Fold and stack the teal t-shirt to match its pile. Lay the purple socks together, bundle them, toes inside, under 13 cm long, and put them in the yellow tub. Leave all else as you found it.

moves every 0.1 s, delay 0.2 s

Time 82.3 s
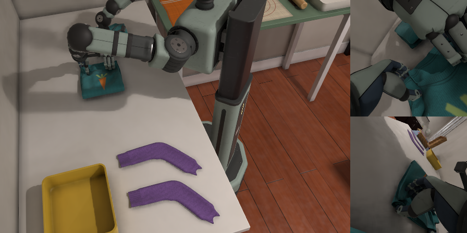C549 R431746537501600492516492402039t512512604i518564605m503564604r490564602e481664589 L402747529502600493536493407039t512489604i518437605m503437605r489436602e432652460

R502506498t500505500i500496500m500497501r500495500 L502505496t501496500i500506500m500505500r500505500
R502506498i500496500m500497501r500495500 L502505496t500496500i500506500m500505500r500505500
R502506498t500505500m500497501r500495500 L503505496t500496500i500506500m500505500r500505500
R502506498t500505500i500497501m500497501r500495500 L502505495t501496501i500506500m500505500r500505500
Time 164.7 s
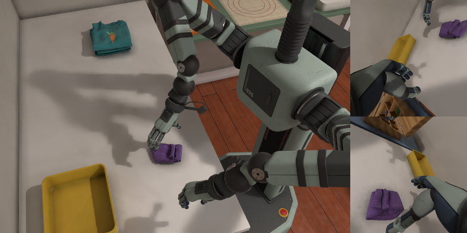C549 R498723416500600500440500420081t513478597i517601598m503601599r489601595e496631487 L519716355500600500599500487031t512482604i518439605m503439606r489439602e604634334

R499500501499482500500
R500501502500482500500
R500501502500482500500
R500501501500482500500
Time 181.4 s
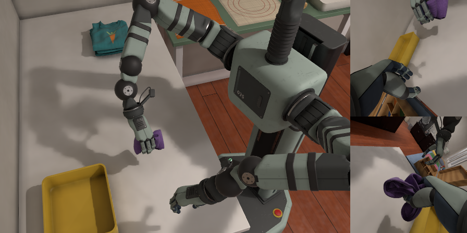C549 R481719406500600500548500412005t514543601i518561605m503562605r490559603e479640489 L513716351500600500599500489031t512482604i518439605m503439606r489439602e597634333

B508497504
B508497504
B508497503
B507497503
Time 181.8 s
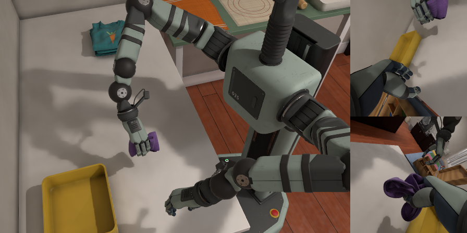C549 R477719404500600500549500413005t514543601i518561605m503562605r490559603e476641487 L510717349500600500600500491031t512482604i518439605m503439606r489439602e595634332

B506498502
B505498502
B503498501
B502499501
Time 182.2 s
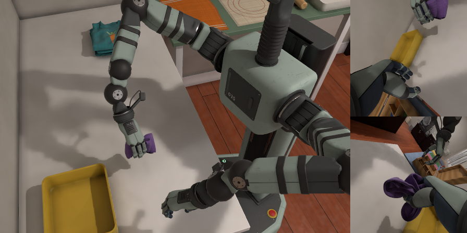C549 R475719402500600500550500413005t514543601i518561605m503562605r490559603e472640486 L508717348500600500600500491031t512482604i518439605m503439606r489439602e593634331

hold
B503499501
B506497503
B507497503
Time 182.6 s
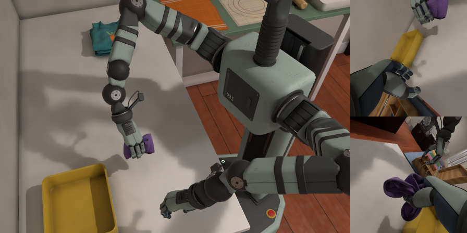C549 R474719402500600500550500413005t514543601i518561605m503562605r490559603e471640485 L507716348500600500600500492031t512482604i518439605m503439606r489439602e592634331

hold
hold
hold
hold
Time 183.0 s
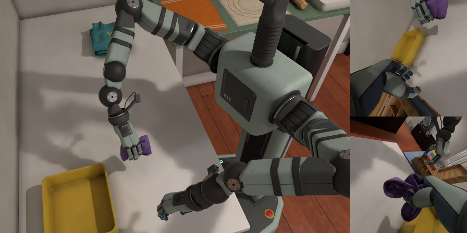C549 R471720400500600501551500414005t514543601i518561605m503562605r490559603e468641484 L504717346500600500600500492031t512482604i518439605m503439606r489439602e591634331

hold
hold
R498500499500501500500
R498498498 L501499501
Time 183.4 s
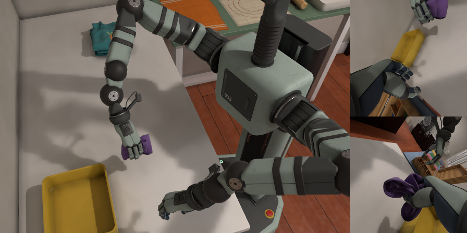C549 R472719401500600500551500414005t514543601i518561605m503562605r490559603e468641484 L505716347500600500600500492031t512482604i518439605m503439606r489439602e591634331

R496498496500503500500
R492498494500505500500
R488498490500506500500
R485498487499507500500
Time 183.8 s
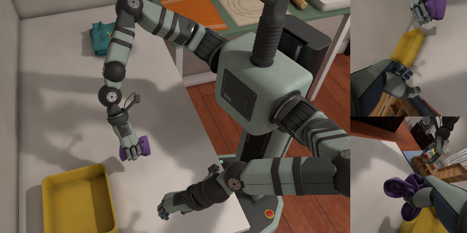C549 R470719399500600501548501412005t514543601i518561605m503562605r490559603e468641482 L505716347500600500600500492031t512482604i518439605m503439606r489439602e591634331

R482499485499509500500
R480498483500510500500i499489497
R479498481500511501500
R479499481500511501500
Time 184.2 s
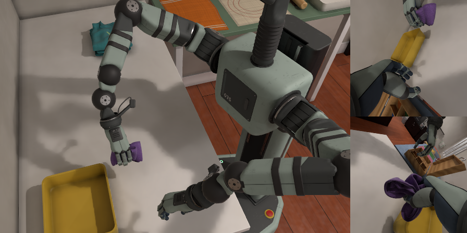C549 R464718394500600500539500408005t513543601i518560605m503562605r490559603e468642479 L505716347500600500600500492031t512482604i518439605m503439606r489439602e591634331

R478499481499511500500
R478499480499511500500
R479499480500511500500
R480500480500511500500
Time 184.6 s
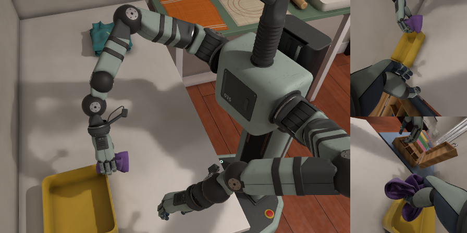C549 R454718385500600500523500403005t513543601i518560605m503562605r490559603e468643471 L505716347500600500600500492031t512482604i518439605m503439606r489439602e591634331

R480501480499512501500
R480503480499512501500
R480504480500511500500
R481505481500510500500
